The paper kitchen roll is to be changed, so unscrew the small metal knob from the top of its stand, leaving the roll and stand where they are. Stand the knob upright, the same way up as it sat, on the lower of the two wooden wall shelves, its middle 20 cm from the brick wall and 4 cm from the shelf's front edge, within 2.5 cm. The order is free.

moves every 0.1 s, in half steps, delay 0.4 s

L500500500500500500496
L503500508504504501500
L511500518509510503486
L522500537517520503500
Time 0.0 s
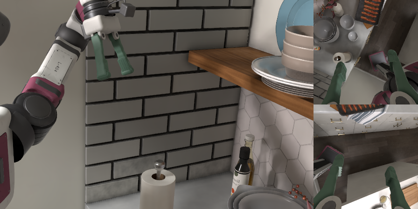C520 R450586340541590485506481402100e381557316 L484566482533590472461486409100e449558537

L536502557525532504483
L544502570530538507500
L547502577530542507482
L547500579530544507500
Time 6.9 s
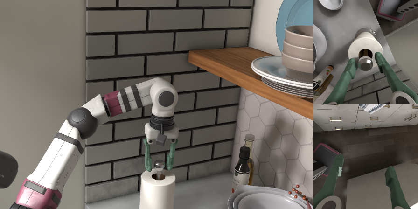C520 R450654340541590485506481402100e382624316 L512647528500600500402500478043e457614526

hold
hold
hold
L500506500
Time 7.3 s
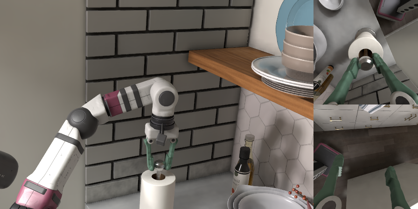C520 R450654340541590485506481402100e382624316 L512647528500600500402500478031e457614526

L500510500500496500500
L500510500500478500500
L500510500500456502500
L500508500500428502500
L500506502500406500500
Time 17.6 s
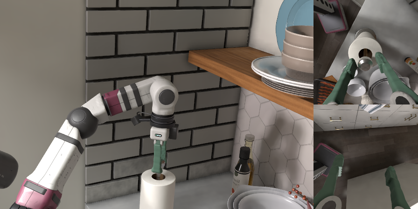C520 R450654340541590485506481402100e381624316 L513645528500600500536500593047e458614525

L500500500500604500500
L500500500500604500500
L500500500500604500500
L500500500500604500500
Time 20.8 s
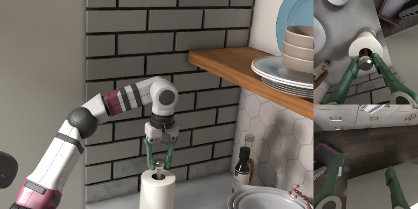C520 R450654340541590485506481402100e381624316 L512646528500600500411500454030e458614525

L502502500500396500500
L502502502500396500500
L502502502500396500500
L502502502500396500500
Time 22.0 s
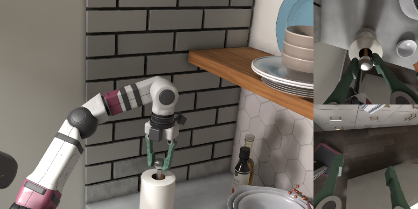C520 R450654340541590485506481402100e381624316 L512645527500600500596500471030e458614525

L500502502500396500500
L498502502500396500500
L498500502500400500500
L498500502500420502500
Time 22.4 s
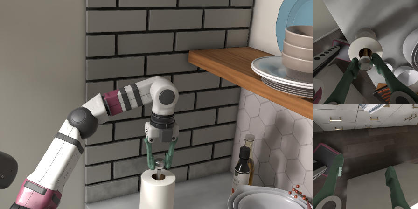C520 R450654340541590485506481402100e381624316 L513645527500600500588500548030e458614525

L498500502500442502530
L498498500500468500500
hold
hold
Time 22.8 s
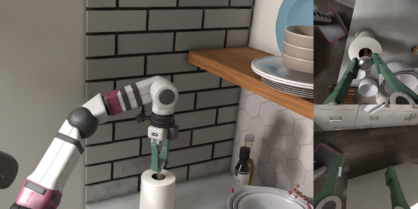C520 R450654340541590485506481402100e381624316 L513645528500600500531500595030e458613525

L500500500
hold
hold
L500500500
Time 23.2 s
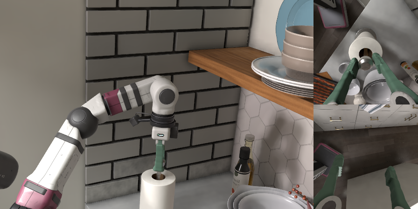C520 R450654340541590485506481402100e381624316 L512645528500600500511500599041e458613525

hold
hold
L485500505509516507500
L469500511520536513500
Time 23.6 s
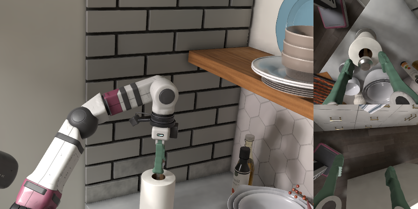C520 R450654340541590485506481402100e381624316 L513645528500600500511500599060e458613525

L470500517533554513500
L480500524542568511500
L496498523546574511500
L511496518548576510500
L519496515551574514500
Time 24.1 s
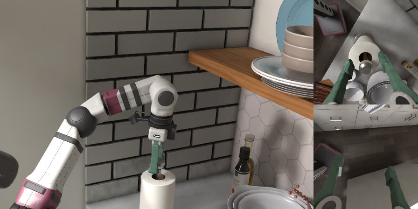C520 R450654340541590485506481402100e381624316 L509645530495599511530491595060e455612525

L522496513552572518500
L524496510554570522500
L522496509557566525500
L518494501559560527500
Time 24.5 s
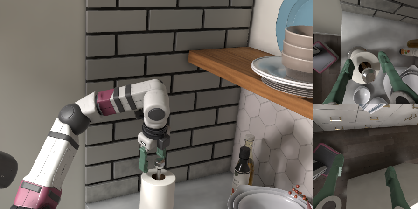C520 R450654340541590485506481402100e381624316 L508645534503590543572469562060e452611525

L515494491561556526500
L505494479554550522500
L497494470545542517490
L492498473530528509500
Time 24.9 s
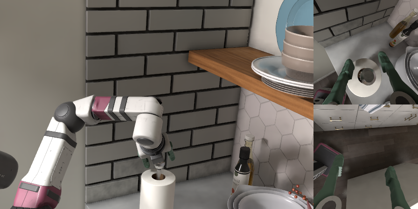C520 R450654340541590485506481402100e381624316 L514644536523564573596472494060e449610525

L491500479515516504500
R500500500 L496500488507508503500
L500500498
hold
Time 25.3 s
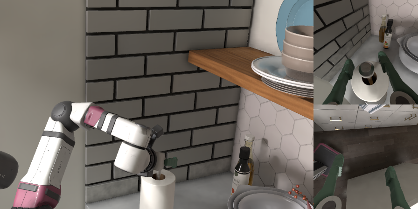C520 R450654340541590485506481402100e381624316 L514643531544537582589497454060e447609525

hold
hold
hold
hold
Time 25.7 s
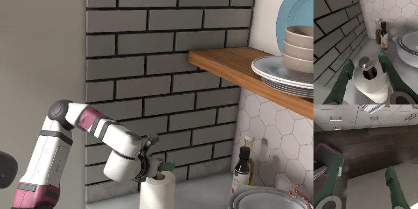C520 R450654340541590485506481402100e381624316 L513643529548534581586501449060e446609525

L500500500500500500470
hold
hold
hold
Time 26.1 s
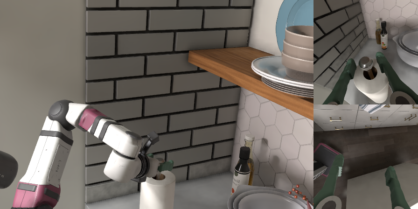C520 R450654340541590485506481402100e381624316 L513643529548534581586500449050e446609525

hold
hold
L500496500
L500490500
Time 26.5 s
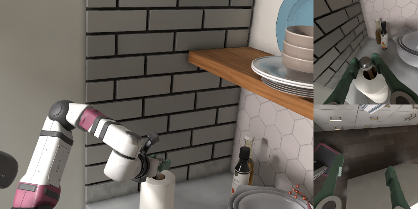C520 R450654340541590485506481402100e382624316 L513643529548534581586500449030e446609525

L500484498
L500480498
L498484500
L498492500
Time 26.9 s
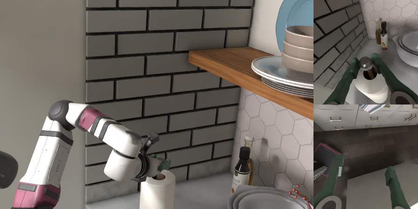C520 R450654340541590485506481402100e382624316 L514642529548534581586500449030e446609525

hold
hold
hold
R500498500 L500498500
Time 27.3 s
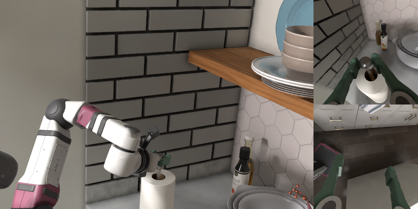C520 R450654340541590485506481402100e381624316 L513639529548534581586500449030e444608524

R500492500e500492500 L500492500e500496502
R500482500e502486498 L500482500e500484502
R500474500e502476498 L500474500e500474502
R500468500e502466498 L500468500e500466502
R500460500e498458502 L500460500e500460502
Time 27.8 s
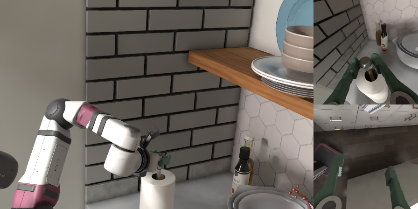C520 R450653340541590485506481402100e381623316 L513638529548534581586501449030e444607524

R500452500e493450507 L500452500e498458498
R500448500e490446512 L500448500e495456497
R498454500e495454505 L500454500e498458498
R498460500e500462500 L500460500e500462502
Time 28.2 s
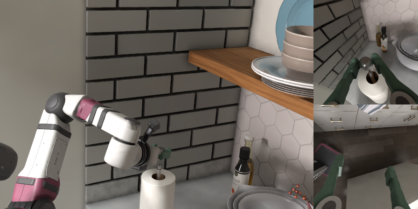C520 R450647340541590485506481402100e381616316 L513632529548534581586500449030e444600524

R500462500e500462500 L500462498e500462502
R502464500e502462498 L500462498e500462502
R500462500e502460498 L500460500e500460502
R500458500e500458500 L500458500e500460500
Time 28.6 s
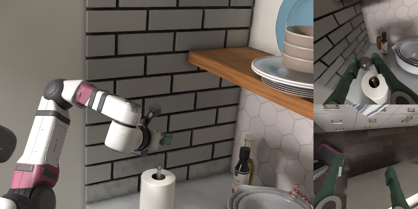C520 R449636340541590485506481402100e380605317 L513621529548534581586500449030e444591524

R500460500e500460500 L500460500e500460500
R500460500e498460502 L500460500e500460500
R500460500e500460500 L500460500e500462502
R500458500e500458500 L500460500e500460502
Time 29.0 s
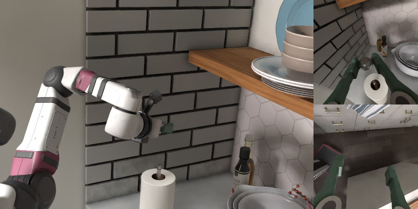C520 R450627340541590485506481402100e380596317 L513612529548534581586500449030e443581524

R500460500e502460498 L500460500e500460502
R500460500e500460500 L500460500e500460500
R500462500e500462498 L500462498e500462500
R500462500e500462500 L500460500e500460500
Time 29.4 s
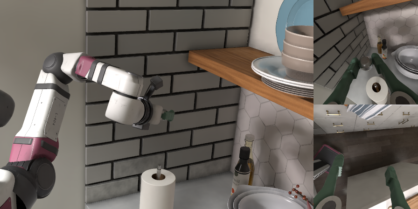C520 R450618340541590485506481402100e380587318 L513603529548534581586500449030e444572524

R500460500e500460500 L500458500e500460500
R500460500e500460500 L500460500e500460500
R500460500e500462500 L500462500e500462502
R500460500e500460500 L500460500e500462502
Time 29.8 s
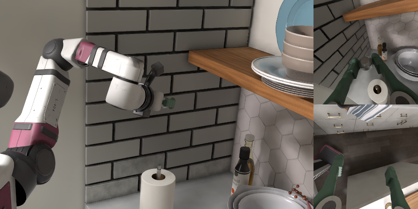C520 R450609340541590485506481402100e380578318 L513594529548534581586500449030e444564524

R500460500e500460500 L500460500e500460500
R498460500e500460500 L500460500e500460500
R498462500e502464498 L500462498e500462502
R500464500e502464498 L500462498e500462502
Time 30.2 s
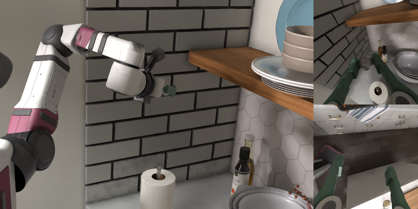C520 R450600340541590485506481402100e380569318 L513585529548534581586500449030e444555524

R500466500e503466495 L500466500e502464502
R500474500e510474488 L500472500e505466505
R502482500e508484489 L500482500e505476503
R502490500e504490497 L500492500e502488502
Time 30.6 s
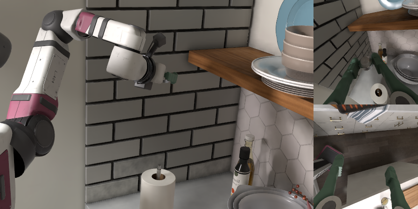C520 R450592340541590485506481402100e380561317 L513577529548534581586500449030e444546524

Re500498500
L500498500
hold
hold
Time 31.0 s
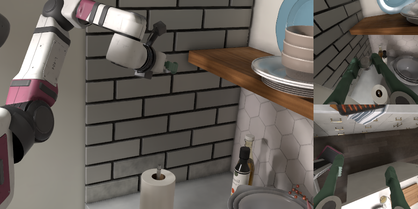C520 R450586340541590485506481402100e382557315 L513571529548534581586500449030e444540524

L502498502
L511498508498500502500
L524500520495498509500
L543500540492500515500
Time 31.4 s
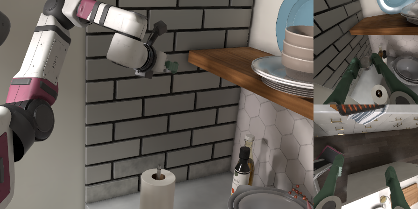C520 R450586340541590485506481402100e381556316 L513571529548534581586500449030e444540524

L560498557491502518500
L570498568491508518500
L574498569490514516500
L574496567490518512500
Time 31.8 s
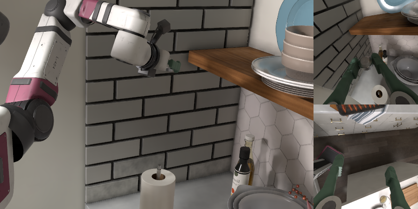C520 R449586340541590485506481402100e381557316 L517571533545538581586503450030e447543526

R498500498 L574494567491522506500
L576494567494528499500
L576494567497530494500
L576494571502532486500
